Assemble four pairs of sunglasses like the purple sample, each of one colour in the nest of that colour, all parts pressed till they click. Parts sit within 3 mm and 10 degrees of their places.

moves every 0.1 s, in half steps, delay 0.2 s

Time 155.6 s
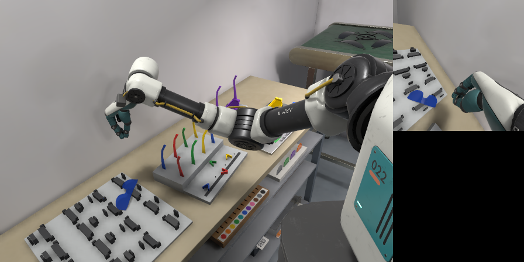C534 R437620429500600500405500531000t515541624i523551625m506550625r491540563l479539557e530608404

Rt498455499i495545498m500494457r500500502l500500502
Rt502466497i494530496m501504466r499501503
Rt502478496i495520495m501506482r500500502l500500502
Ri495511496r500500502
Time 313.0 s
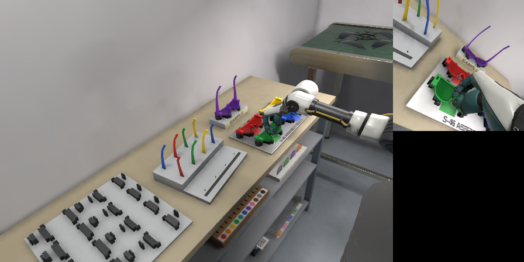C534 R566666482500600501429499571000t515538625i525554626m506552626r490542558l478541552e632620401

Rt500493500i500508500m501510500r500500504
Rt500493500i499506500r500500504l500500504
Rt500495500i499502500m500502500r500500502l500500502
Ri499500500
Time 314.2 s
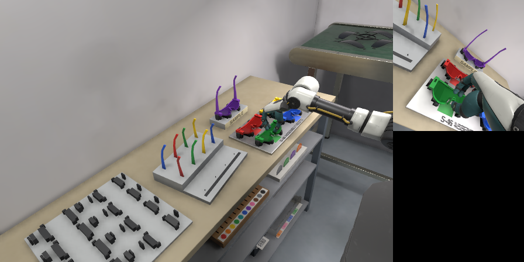C534 R566662482500600501429499571017t515531624i524563626m507563625r490540566l479539560e633619402

hold
hold
R487496511498494499500
R476496521498490499500
R479504516500492500500
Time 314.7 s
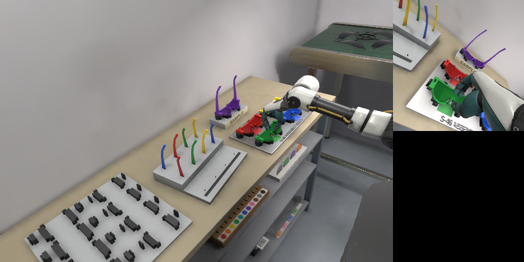C534 R566662482500600501429499570017t515531624i524563626m507563625r490540566l479539560e634619402

R492512505500496500500
R503514499
R508518498
R509526496
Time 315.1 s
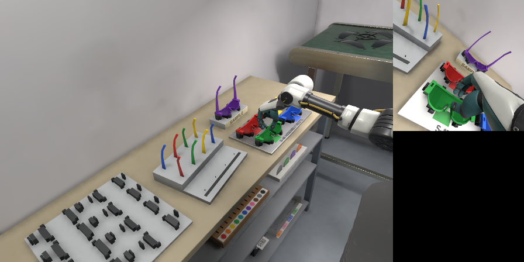C534 R563663486500600500425500567017t515530625i524563626m507563625r490540566l479539560e627618404

R508532498
R508532498
Rt498497501
hold
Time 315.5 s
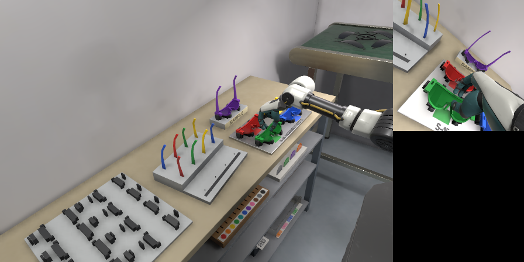C534 R564663486500600501425499567015t517533624i524563626m507563625r490540566l479539560e626618404

Rt496496502
Rt496495502
Rt495495502
R504530498
R500520496t494494501
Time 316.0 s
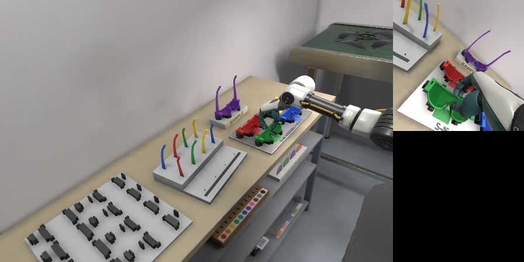C534 R564663486500600500425499567015t517533624i524563626m507563625r490540566l479539560e626618404

R496508495
R497498498
R500488500t495495501
R509484508
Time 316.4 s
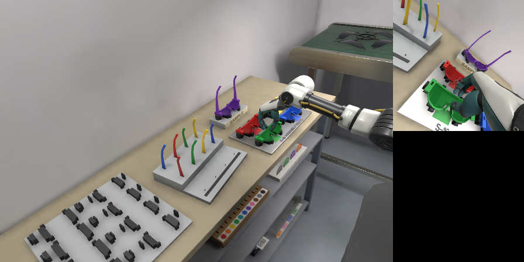C534 R563663486500600500425500567016t515531624i524563626m507563625r490540566l479539560e626618404

R515484514t500499500
R511486509t503503499
Rt504504499
hold
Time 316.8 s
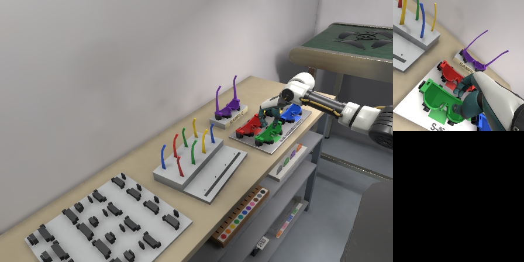C534 R565661488500600500425500567021t511527625i524563626m507563625r490540566l479539560e627616406

hold
hold
R489500487
R482504475
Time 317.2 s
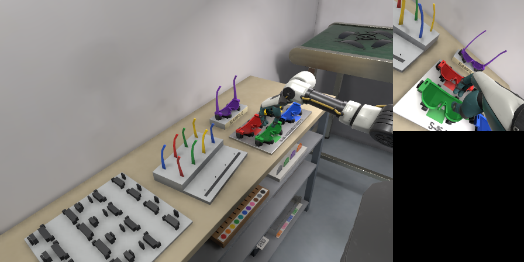C534 R565661488500600500425500567017t515531624i524563626m507563625r490540566l479539560e627616406

R486510480
R498516492
R505518499
R508522498
